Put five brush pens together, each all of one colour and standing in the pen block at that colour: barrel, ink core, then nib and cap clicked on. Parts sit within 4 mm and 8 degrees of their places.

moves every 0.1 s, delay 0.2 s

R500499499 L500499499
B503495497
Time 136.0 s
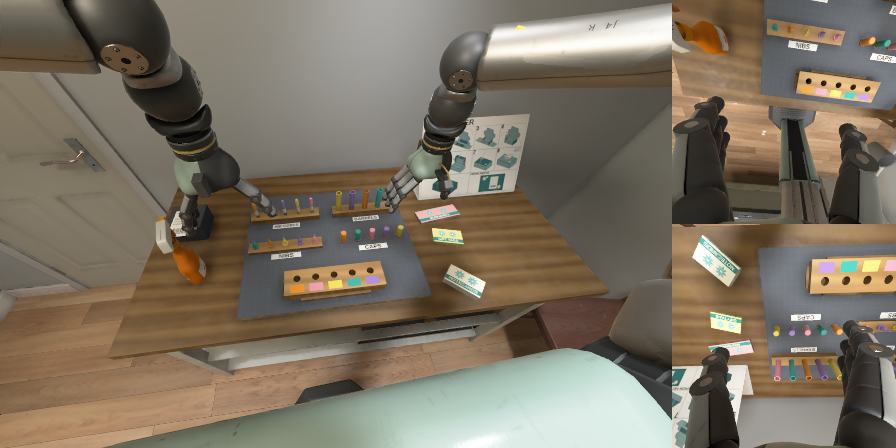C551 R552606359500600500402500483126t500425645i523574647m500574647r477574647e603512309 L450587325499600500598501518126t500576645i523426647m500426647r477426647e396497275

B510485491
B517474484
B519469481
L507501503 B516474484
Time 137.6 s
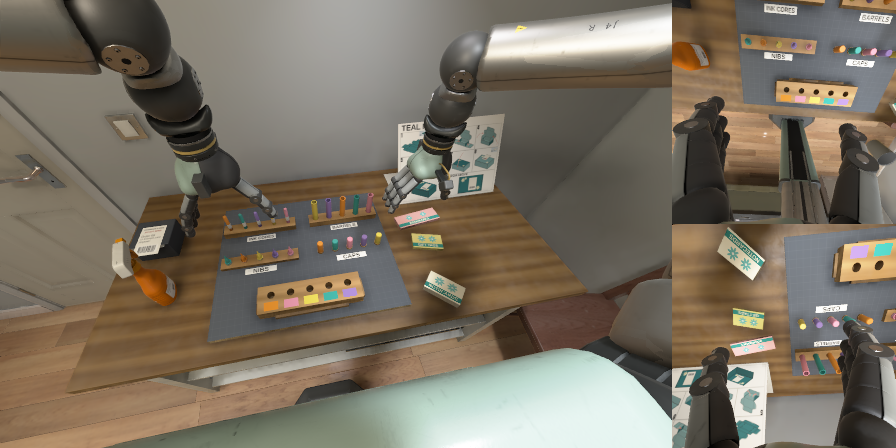C551 R552606359500600500402499483126t500425645i523574647m500574647r477574647e602512308 L450587324499600499598501518126t500576645i523426647m500426647r477426647e395497275

R504499502
R508497502501501500500
R511495502502501501500
R514492502502501501500
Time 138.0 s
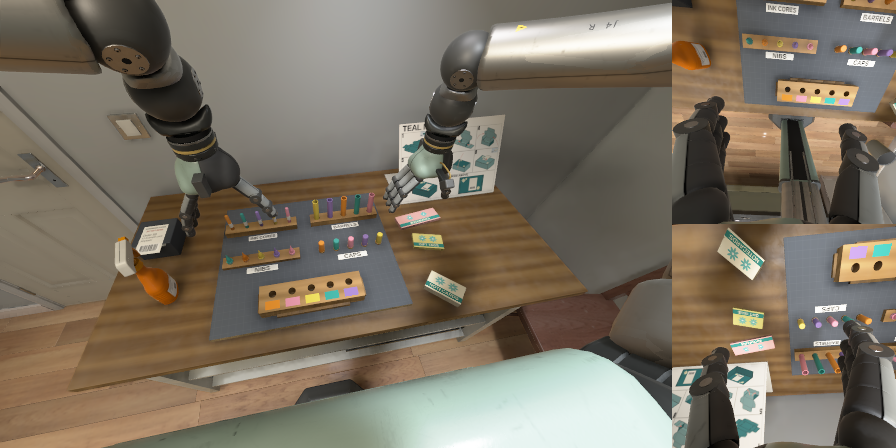C551 R553606359500600500401500483126t500425645i523574647m500574647r477574647e603512309 L450587325499600500598501518126t500576645i523426647m500426647r477426647e396497275

R517491503502502501500
R519490504503502501500e509496490
R522489505503502502500e511495487
R526488505503502502500e514497485
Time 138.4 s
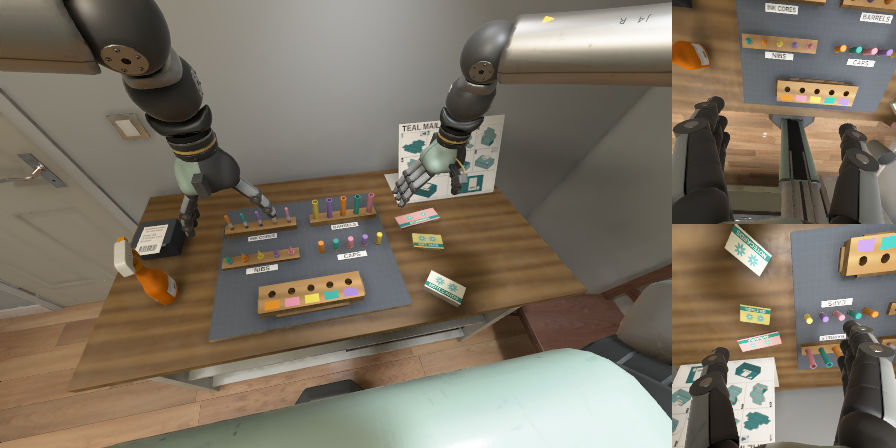C551 R561602362498600504401498485126t500425645i523574647m500574647r477574647e608511304 L450587325499600500598501518126t500576645i523426647m500426647r477426647e396497276

R529488504504502502500e516499484 L500500499
R530488503504502503500e518501482
R532488502504502504500e519502480
R533489501505502504500e520504478
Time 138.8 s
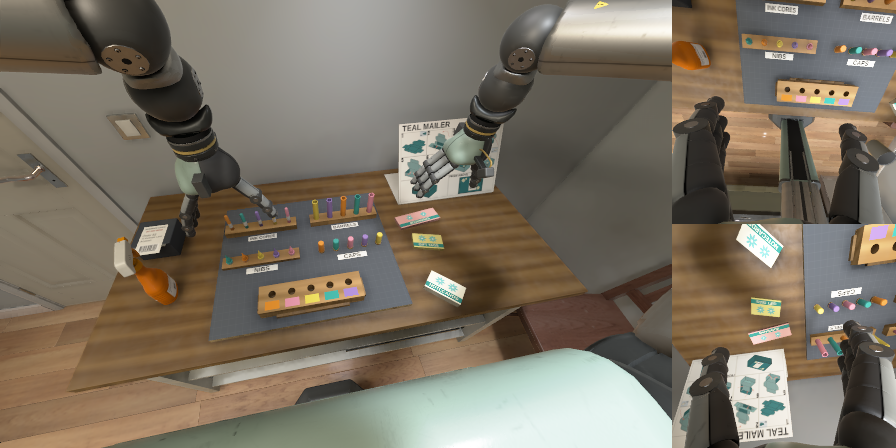C551 R573598364494599509401495488126t500425645i523574647m500574647r477574647e616511296 L450588325499600500598501518126t500576645i523426647m500426647r477426647e396497276

R532491500505502504500e520507478
R532493498505502505500e520510477
R531495497505502506500e520512476
R529498496505501507500e520517477
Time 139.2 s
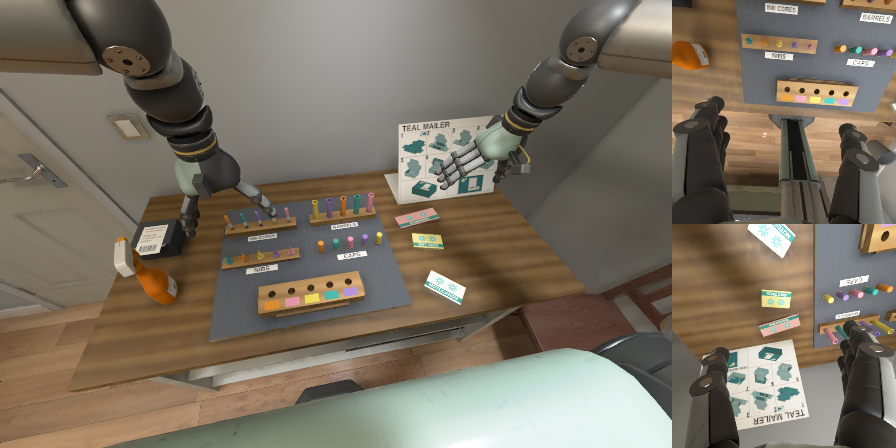C551 R587594365487598516401488490126t500425645i523574647m500574647r477574647e626514285 L450588325499600500598501518126t500576645i523426647m500426647r477426647e396498276

R526501495505500507500e520522478
R521505495505499508500e518524479
R516508495506498509500e517528480
R510511496506497509500e515531483
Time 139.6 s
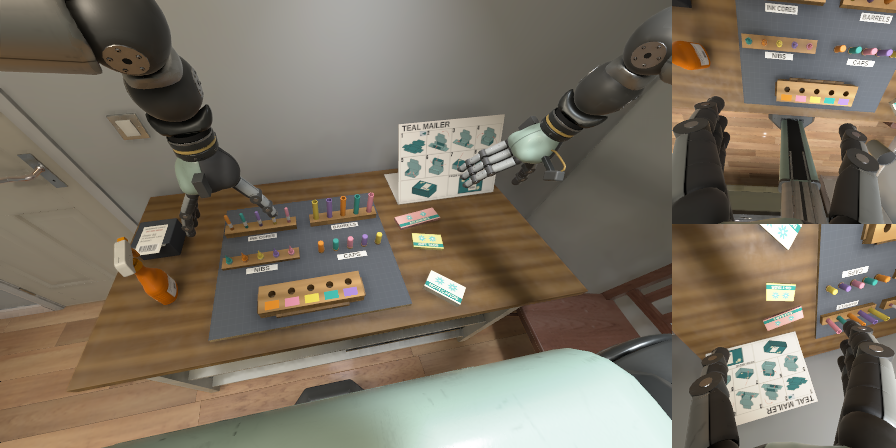C551 R598595364475594524403477489126t500425645i523574647m500574647r477574647e635524275 L450587325499600500598501518126t500576645i523426647m500426647r477426647e396497276

R504513498507496510500e512533486
R497516500507495511500e509537490
R489517501507493511500e507539494
R482519502506492511500e504539500
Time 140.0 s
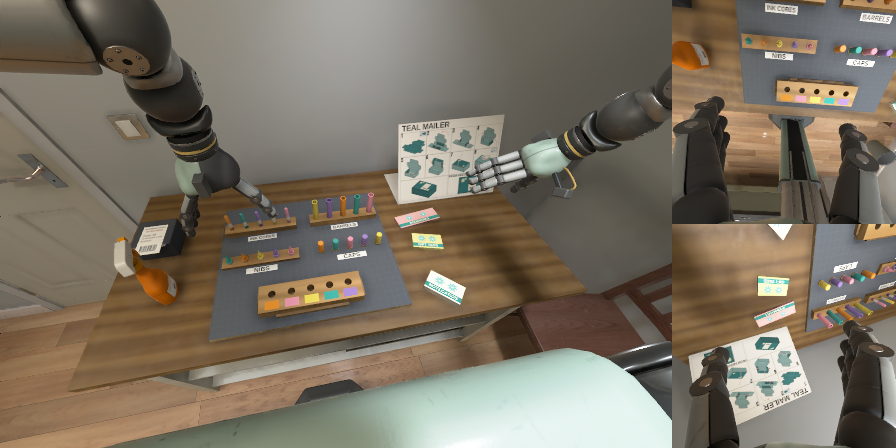C551 R600601364459586530409464480126t500425645i523574647m500574647r477574647e641540268 L450587325499600500598501518126t500576645i523426647m500426647r477426647e396498276

R474520504506492511500e499540504
R468522505505492510500e496538509
R462520506505491510500e493536514
R457520506504491510500e490536519
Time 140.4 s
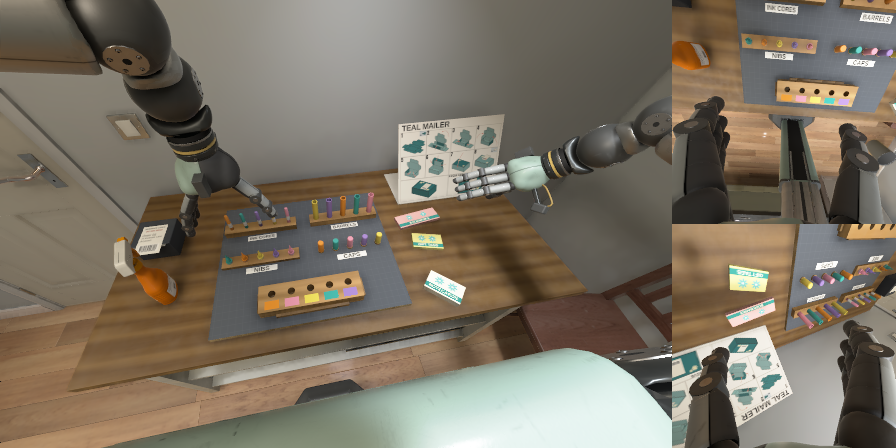C551 R589610367442575531419452466126t500425645i523574647m500574647r477574647e641556269 L450587325499600500598501518126t500576645i523426647m500426647r477426647e395498276

R452519507503491509500e486535523
R448517507502490508500e483529528
R444514506501488507500e479525532
R443511505501488505500e478518533
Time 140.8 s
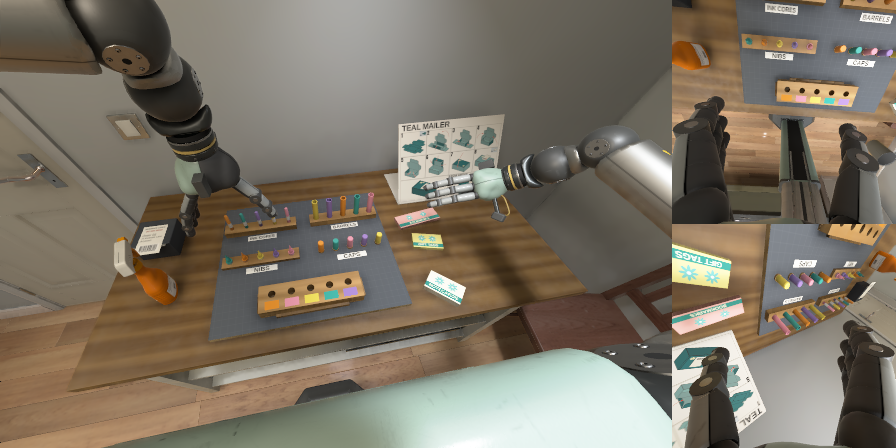C551 R568619370428565524433443453126t500425645i523574647m500574647r477574647e635570278 L450587325499600500598501518126t500576645i523426647m500426647r477426647e396498276

R440509504502487504500e476514534
R440506502503487503500e474511535
R441504501503486501500e472505536
R444502499503486499500e471498536
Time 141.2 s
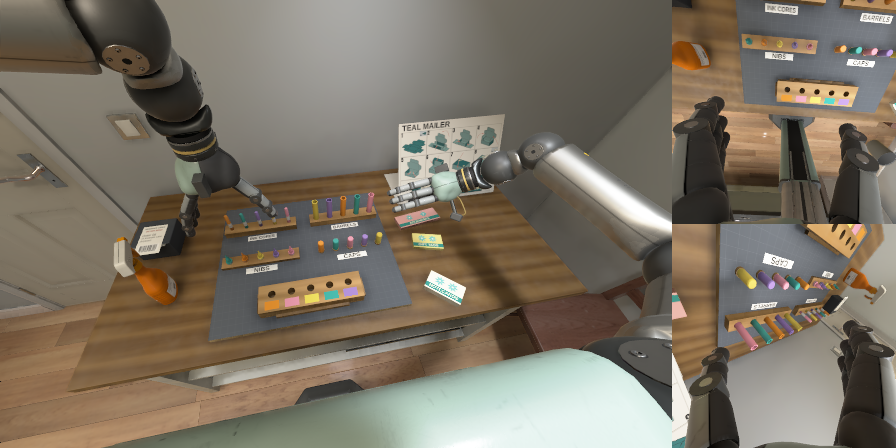C551 R542623372421560511447441439126t500425645i523574647m500574647r477574647e625577292 L450587325499600500598501518126t500576645i523426647m500426647r477426647e396497276

R447501498503486498500e470493536
R451501497504486497500e470489534
R457500497504487495500e470486532
R463499497505488493500e471482529
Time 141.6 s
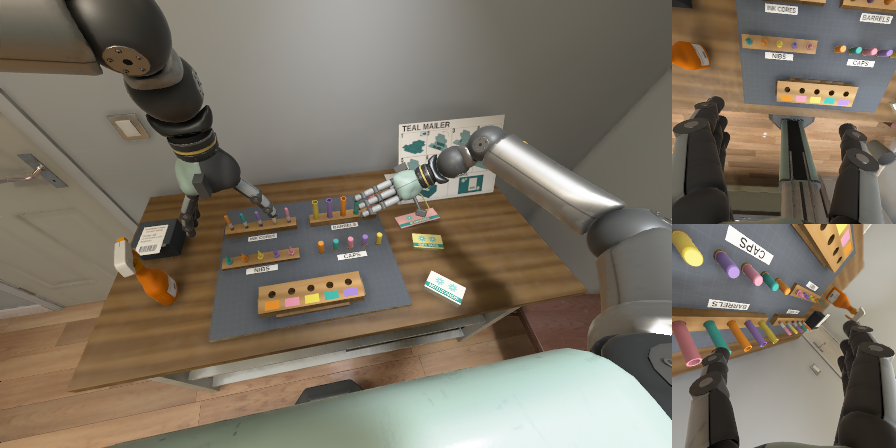C551 R520624371421562497460445426126t500425645i523574647m500574647r477574647e613574307 L450588325499600500598501518126t500576645i523426647m500426647r477426647e396497276

R468499497505488492500e471478526
R473499498505489492500e471476525
R479499501506489491500e471473522
R484498503507490490500e472473519
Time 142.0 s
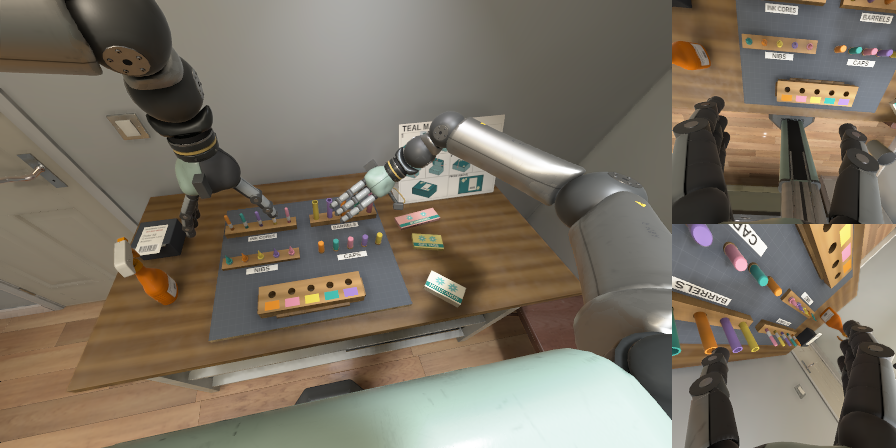C551 R506625370430570488469455416126t500425645i523574647m500574647r477574647e602565318 L450588325499600500598501518126t500576645i523426647m500426647r477426647e396497275

R489496505507492490500e474473517
R493495506507492490500e474473513
R497494508507493490500e476471512
R500494508507494490500e477472508
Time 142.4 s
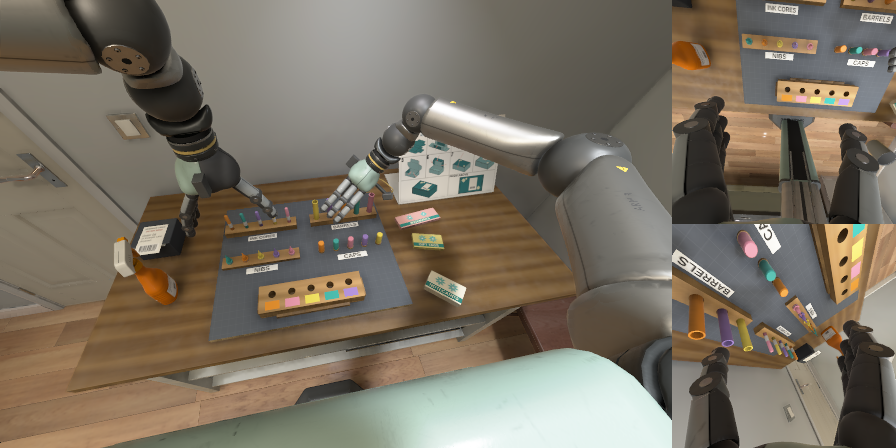C551 R501624373443581487475468408126t500425645i523574647m500574647r477574647e591554325 L450588325499600500598501518126t500576645i523426647m500426647r477426647e396497275

R503492510507495490500e480474507
R504490511507495490500e480473505
R506491511507496491500e481476503
R507489512507497492500e483479502
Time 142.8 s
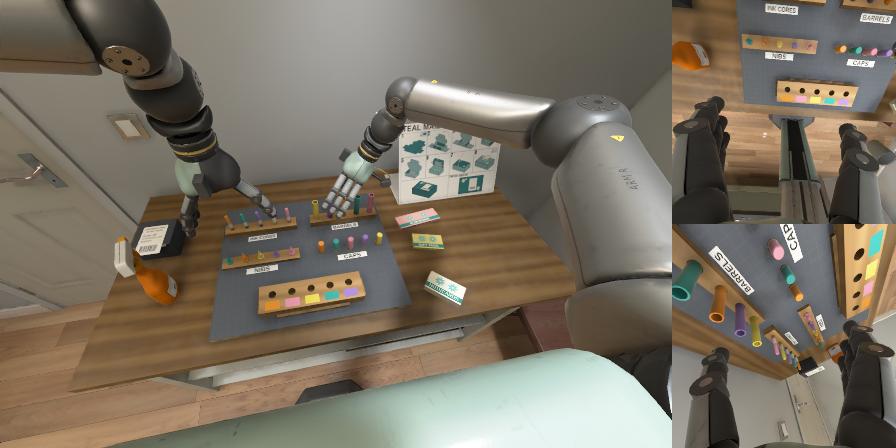C551 R503621378456590492480481404126t500425645i523574647m500574647r477574647e583541327 L450587325499600500598501518126t500576645i523426647m500426647r477426647e396497275

R508489511506498492500e483482502
R507490509505498493500e484483501
R507491509505498494500e486484500
R507491508505498495500e488487500
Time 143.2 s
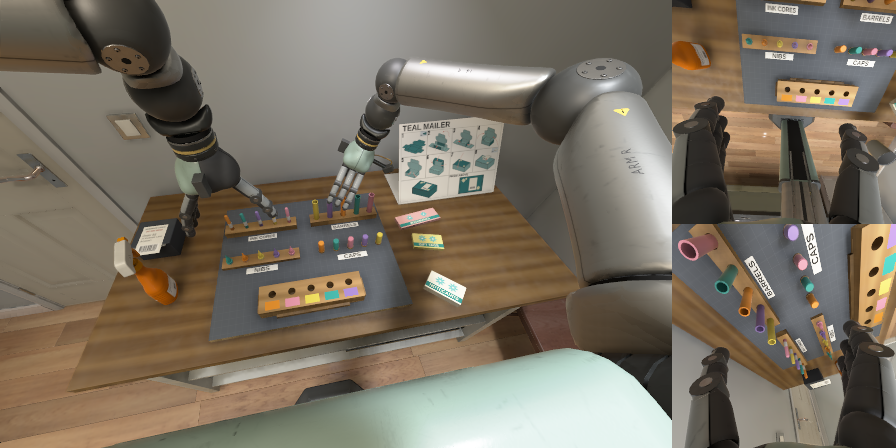C551 R506617383467594498482492402126t500425645i523574647m500574647r477574647e578532327 L450587325499600500598501518126t500576645i523426647m500426647r477426647e396497275

R506492506504499495500e490490500
R505493504503500496500e491493500
R503495502
R502497501501500499500
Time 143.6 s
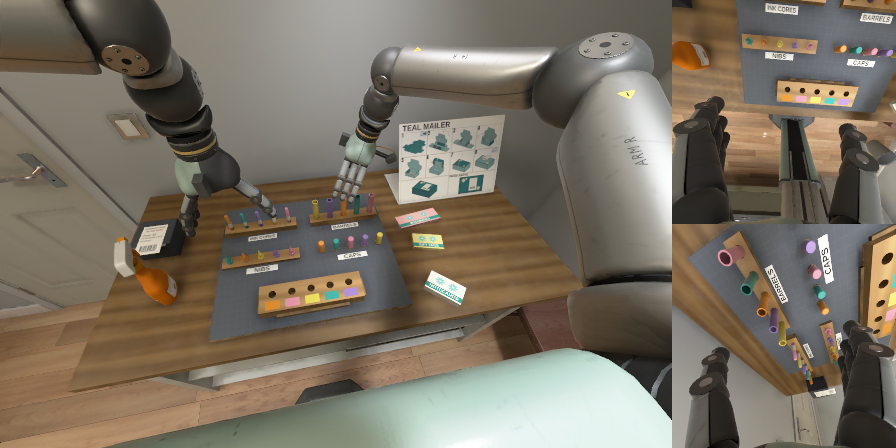C551 R508614387473596503483499401126t500425645i523574647m500574647r477574647e576528327 L450587325499600500598501518126t500576645i523426647m500426647r477426647e396497275

hold
hold
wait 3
R501499497
R501498497
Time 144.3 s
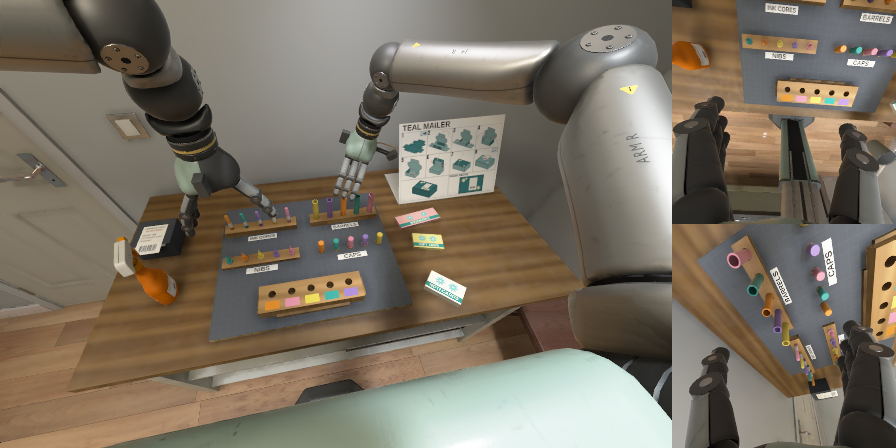C551 R509613388475597504483500401126t500425645i523574647m500574647r477574647e575527326 L450587325499600500598501518126t500576645i523426647m500426647r477426647e396497275

hold
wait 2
Li500498499r500498499
Li500491496r500491496
Li500483491r500483491
